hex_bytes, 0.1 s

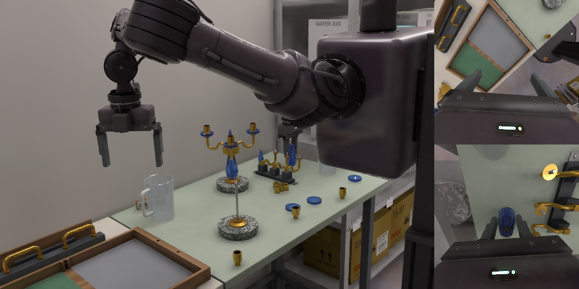R 259 584 1667, 1 100 0, -66 1 -75, 41. L -204 320 919, 0 100 0, 99 0 -15, 110. Base. Camera 638, -2 30 95, 100 6 0

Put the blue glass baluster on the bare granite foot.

8007FE7C6800800800ACE800800800800800800000800800800
